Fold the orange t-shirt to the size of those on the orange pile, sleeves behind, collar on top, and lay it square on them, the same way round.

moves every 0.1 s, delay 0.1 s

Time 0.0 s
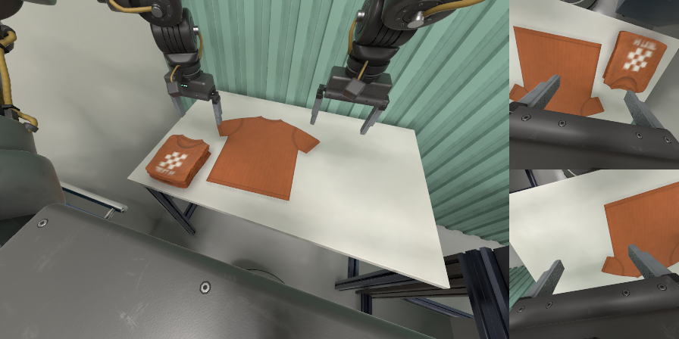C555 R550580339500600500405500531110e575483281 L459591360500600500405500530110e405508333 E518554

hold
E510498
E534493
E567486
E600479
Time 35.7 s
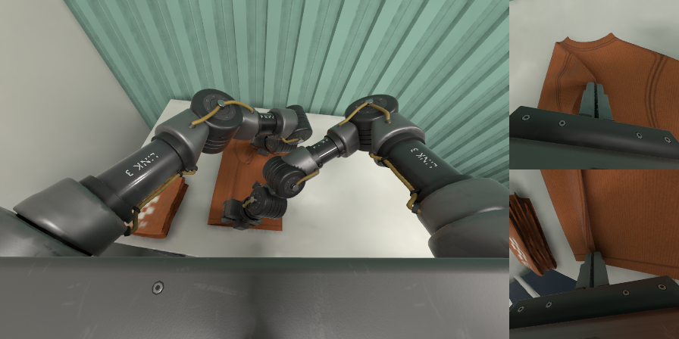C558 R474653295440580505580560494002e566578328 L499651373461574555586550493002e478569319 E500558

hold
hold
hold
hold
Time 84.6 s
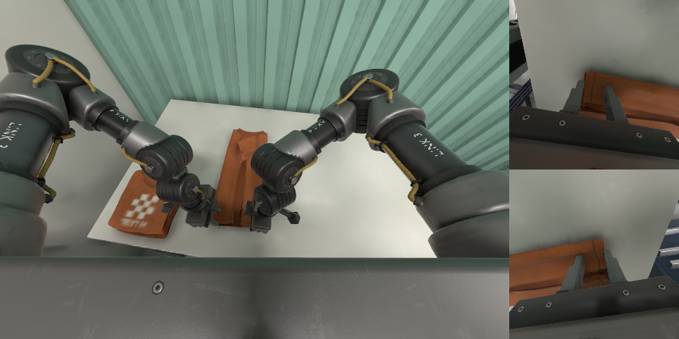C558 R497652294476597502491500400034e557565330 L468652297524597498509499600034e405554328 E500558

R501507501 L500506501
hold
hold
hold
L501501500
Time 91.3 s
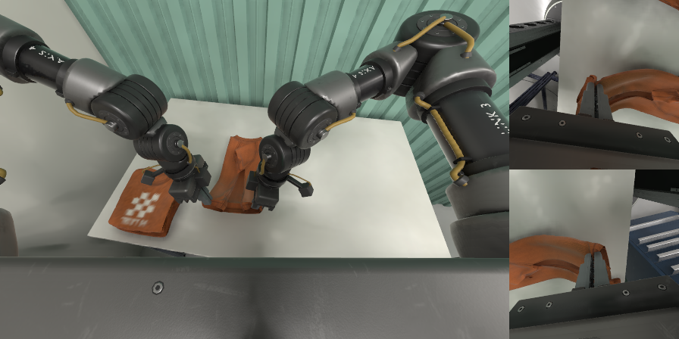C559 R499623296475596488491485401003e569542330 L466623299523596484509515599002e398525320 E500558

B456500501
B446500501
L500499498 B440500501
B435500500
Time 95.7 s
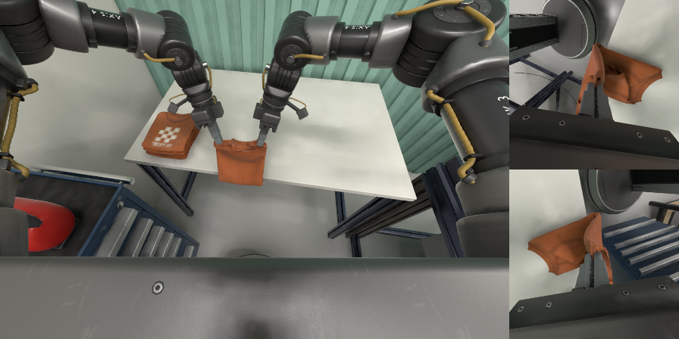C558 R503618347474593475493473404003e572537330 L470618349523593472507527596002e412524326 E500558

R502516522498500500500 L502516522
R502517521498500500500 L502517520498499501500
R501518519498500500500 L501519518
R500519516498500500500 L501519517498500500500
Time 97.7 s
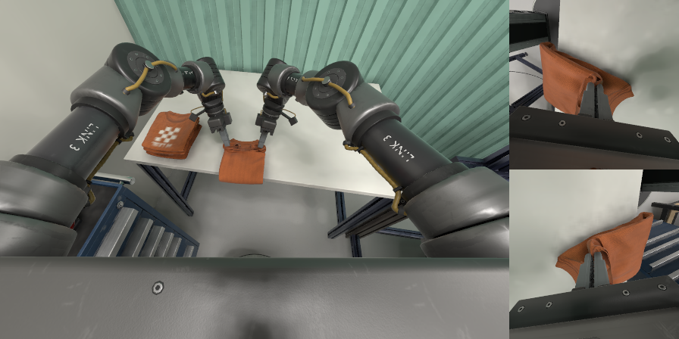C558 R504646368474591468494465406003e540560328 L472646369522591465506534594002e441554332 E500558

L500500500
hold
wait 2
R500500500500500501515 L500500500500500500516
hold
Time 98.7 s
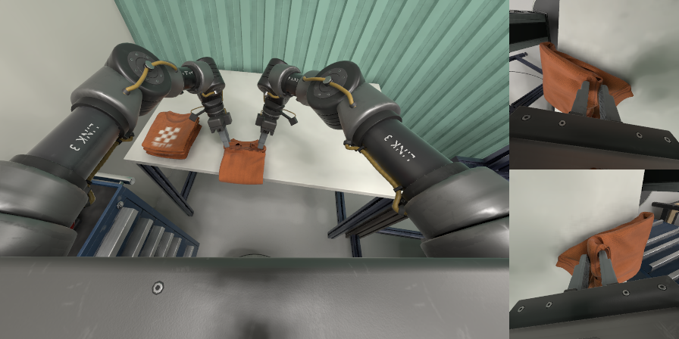C558 R504646368474591469495467406018e541560329 L472646370522591466506534594018e442554332 E500558

R501495503504500500500 L501495503504500500500
R501494505505500500500 L500493504505500499500e488493500
R501491505507500500500 L499490504507500499500e482492501
R500488504508500499500 L500489504508500500500e480488502
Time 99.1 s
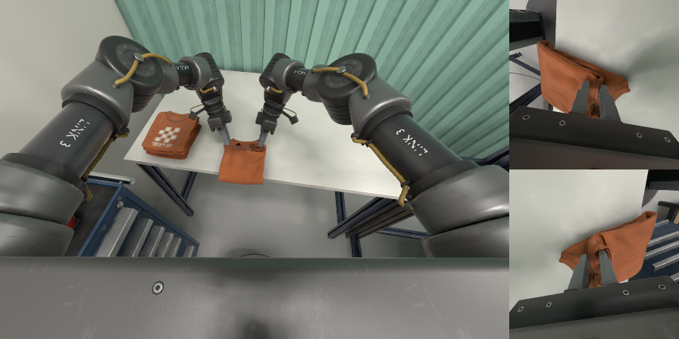C558 R504644369474593475495473404018e547556330 L472644371523593472506527596018e438551332 E500558

R499485502510500499500 L501486502509500500500e474483499
R498484500510500500500 L503485499509500500500
R497485497508500500500 L503485497509500499500
R496487497507500500500 L503486497508500499500
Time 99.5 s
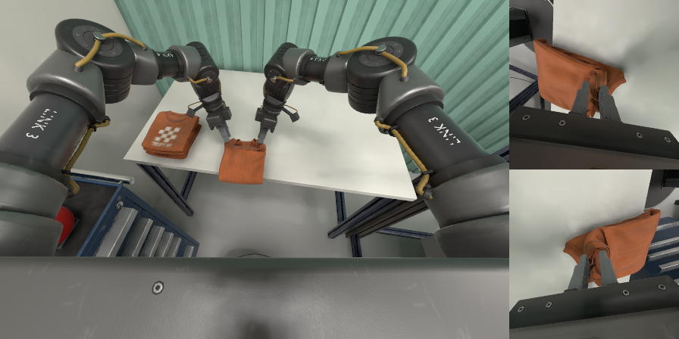C558 R504638370474596487494485401018e558550332 L473638371523596484506515599018e427544332 E500558

R496490497506500500500 L502490497506500499500
R497492498504500500500 L502492498504500500500
R498495499502500500500
L502498499
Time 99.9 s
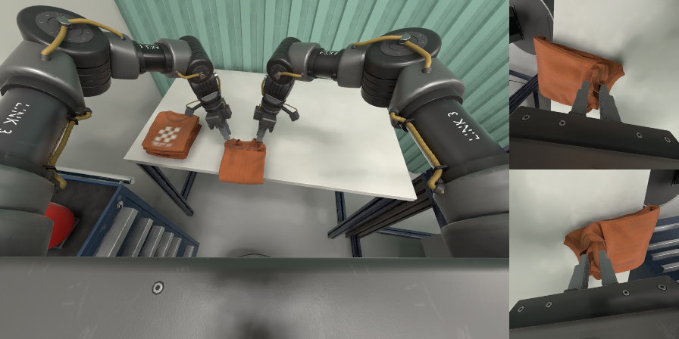C558 R503634369475596493494491401018e562548332 L474635371523597490506509599018e422541331 E500558

hold
hold
R500500499
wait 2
R500501499501500500540 L500501499501500499540
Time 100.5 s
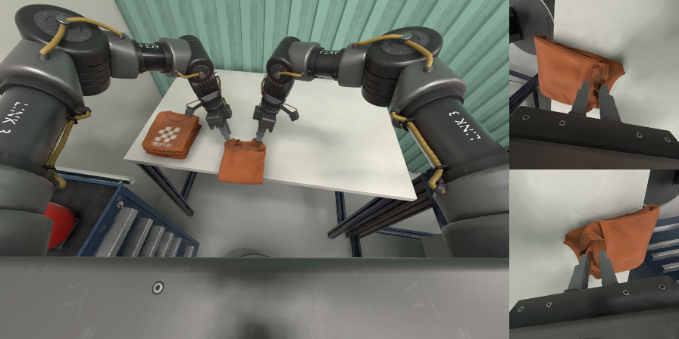C558 R502634369475597493494492401018e562548332 L474634370523597490506509599018e422541331 E500558

R500502498501500500540 L500502498502500499540
R499504497502500499540 L500505497503500500539
R498507497503501499540 L500507497503500500500
R498511497503501500500 L500510497503500500500
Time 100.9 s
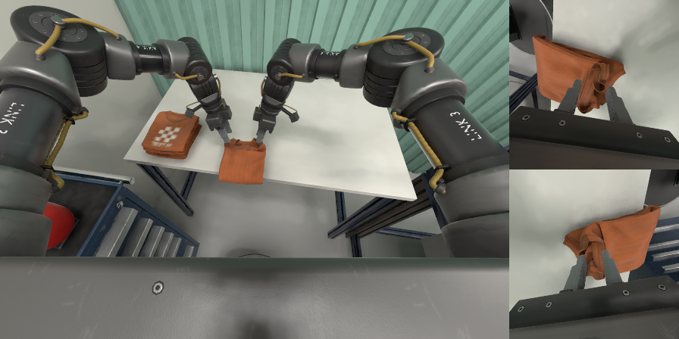C558 R502635368475597495494493400034e563548332 L474635370524597492506507600050e420541331 E500558

R499514497503500500500 L500513498503500499500
R500518498503500500500 L501517498503500499500
R499519499503500500500 L501519498503500500500
R499518499502500500500 L501518498
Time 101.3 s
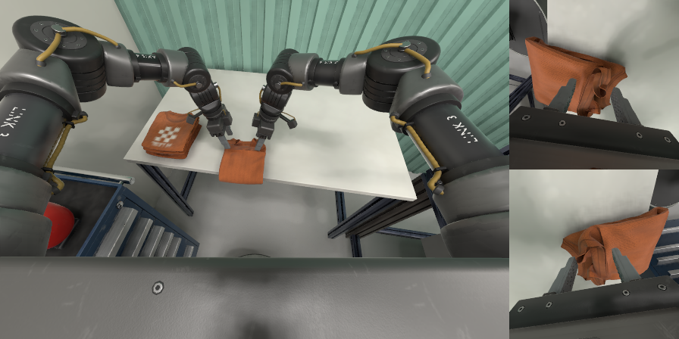C558 R502641367476597499494498400059e564552332 L474640369525597496506502600060e418545331 E500558

R499514499 L501513499502500500500
R500507500501500500500 L501507500
hold
hold
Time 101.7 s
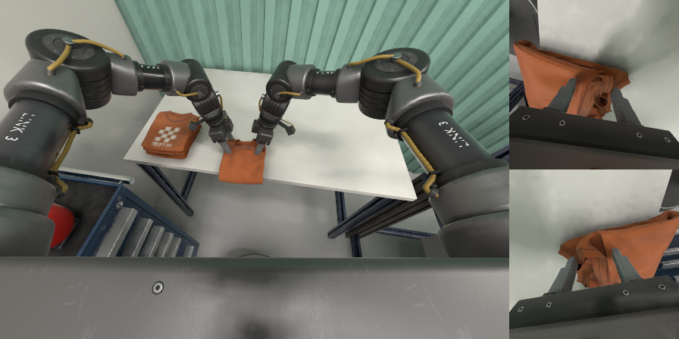C558 R501646367476597501494499400059e564555331 L474646368524597499506500600060e418549331 E500558

hold
R501500500500500499497 L500500500500501500497
R500500501 L500500501
R500500502 L500500502
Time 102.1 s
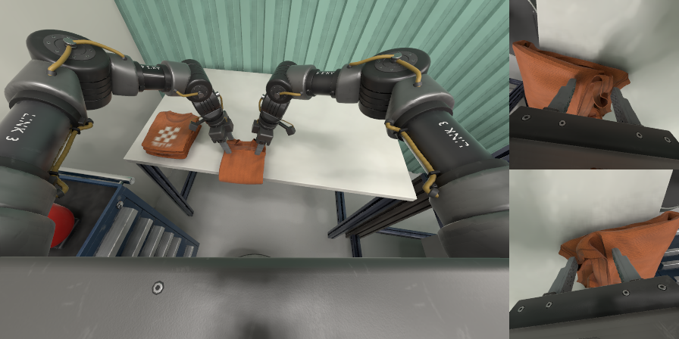C558 R502646367476597501494500400059e564555332 L474646369524597499507500600059e418549331 E500558

R500500502500500500497 L500499502500500500497
R500500502 L500499502
R500499502500500500497 L500499502500500500497
R500499503 L500500503
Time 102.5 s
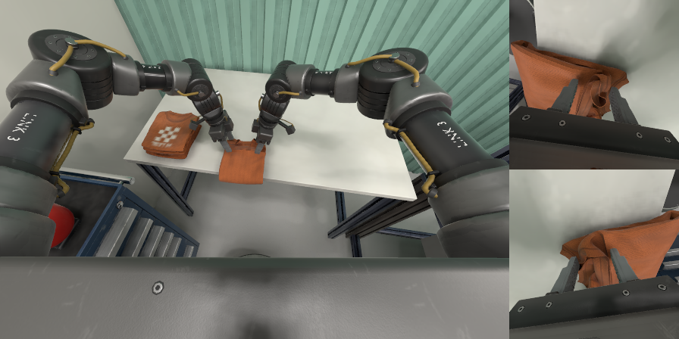C558 R501646368476597501494500400051e563555332 L474646369524597498507500600051e419549331 E500558

R500499503500500500497 L500500502500500500497
R500500503 L500500502
R500500502500500500497 L500500502500500500497
R500500502 L500500502
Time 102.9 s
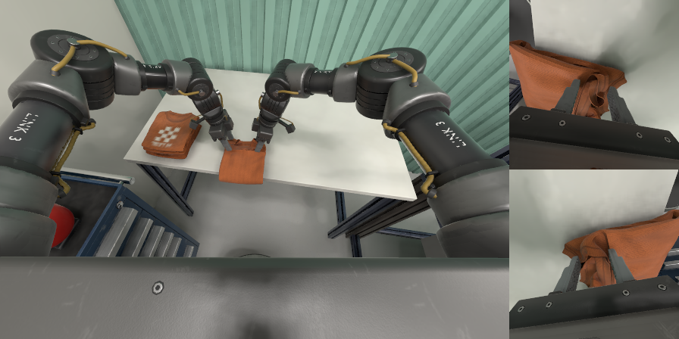C558 R502646369476597501494500400045e562555331 L474646371524597498507500600045e419549331 E500558

R500500501500500500497 L500500501500500500497
hold
R500500500500500500497 L500499500500500500497
hold
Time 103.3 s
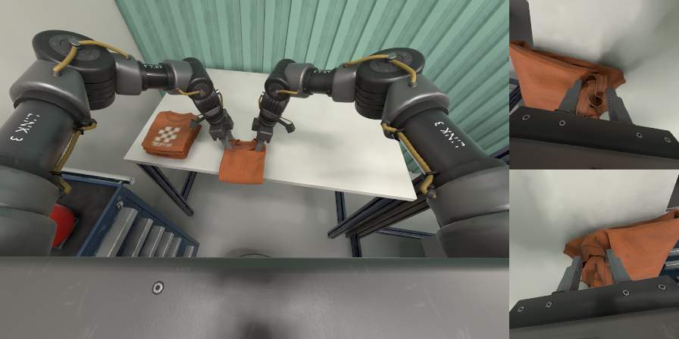C558 R502646369476597501494500400039e562555331 L474646371524597498507500600039e420549331 E500558

R500499500500500500497 L500499500500500500497
L500500500
R500499500500500500497 L500500500500500500497
R500500500
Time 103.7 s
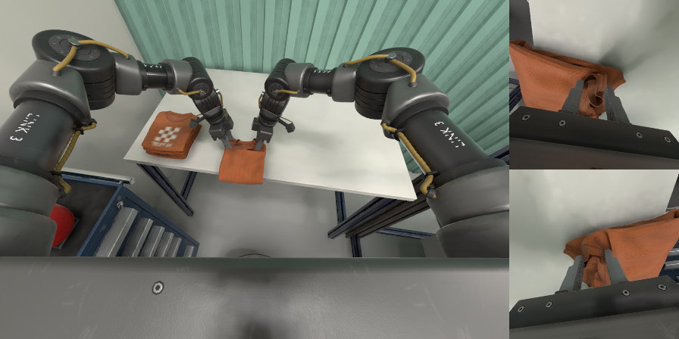C558 R502646370476597501494500400033e562555331 L474646371524597498507500600033e420549331 E500558

R500500500500500500497 L500500500500500500497
hold
R500500500499500501497 L500500501499499500497
R500500501498500501500 L501501502497499501500
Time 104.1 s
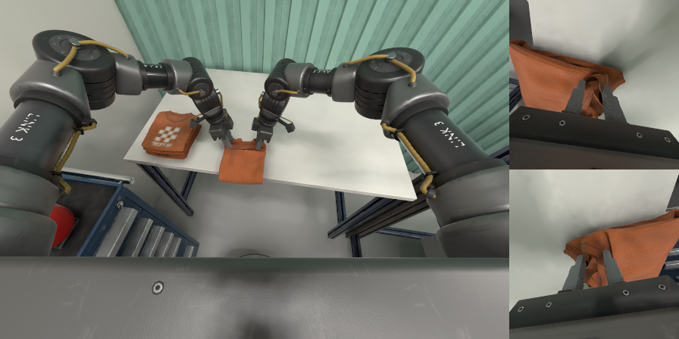C558 R502646370476597501494499400027e562555331 L474646371524597498507500600027e420549331 E500558

R500500503496500501497 L500502503495499501497
R501501504493500500500 L500502504493500501500
R502502505491500500497 L499502505491500501497
R501502505491500500500 L499501506491500501500
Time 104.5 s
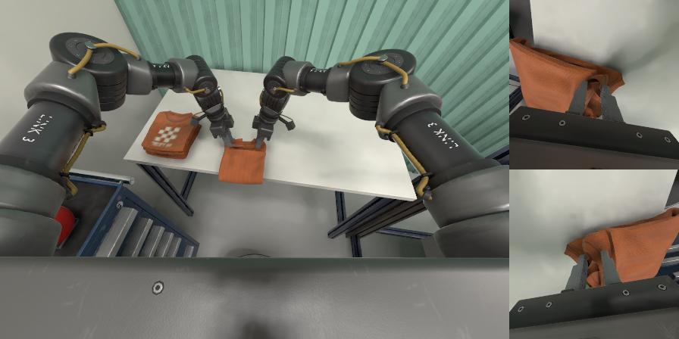C558 R502646371475597494494492400021e559556331 L474647373523597491506508600021e424550332 E500558

R501503505492500501497 L499502505492500500497
R502504505492500500500 L500503505492500500500
R502505505492500500497e462511492 L499505505492500501497
R500505505493500501500e465516490 L499506505493500501500
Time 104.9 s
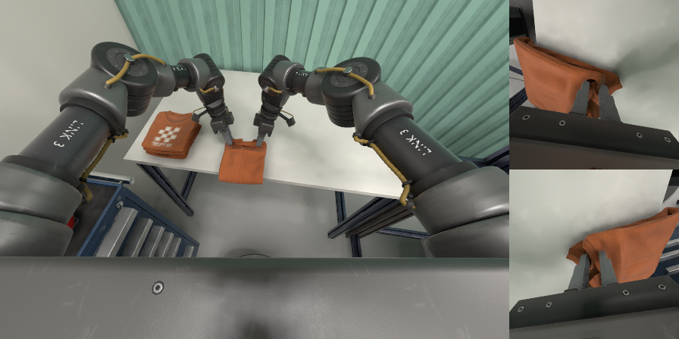C558 R502648373475595481494479402015e542560329 L474648375523595478506522597015e440556332 E500558

R501504505495500501497e474517491 L500505504495500500497
R500503503496500501500e484515493 L501504503496500500500
R500502502498500500497e494508496 L500502502498500500497
hold
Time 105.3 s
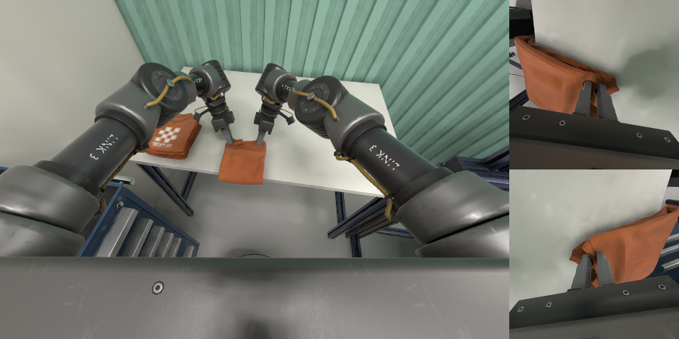C558 R503650374474593475494473404008e535566326 L474650376523593472506527596008e449563330 E500558

R500500500500500500497 L500500501500500500497
R500500500
R500500500
hold
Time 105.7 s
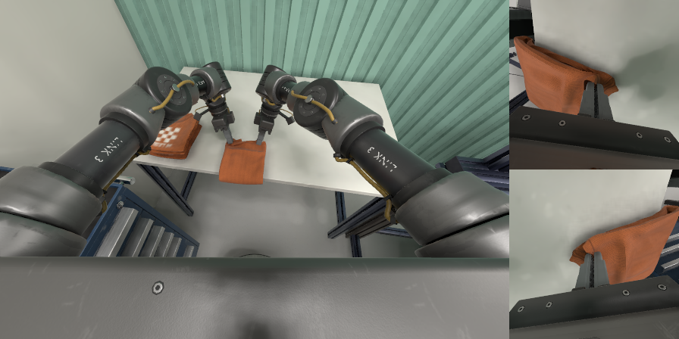C558 R503650375474593475494473404003e535566326 L474650376523593472506528596003e450563330 E500558

R500500500500500500513 L500500500500500500513
hold
Re504496502
L500499500501500500500
R501499500501500499500e506492503
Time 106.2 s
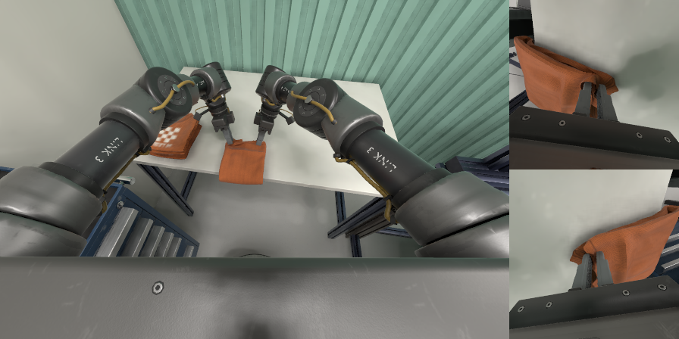C558 R503650375474593475494473404016e535566326 L474650377523593472506528596016e450563330 E500558

R500499501502500499500 L500498501502500500500
R500499502503500499500 L500499502503500500500
R500499503503500500500 L500499503504500500500
R501499505504500500500 L500499504504500500500
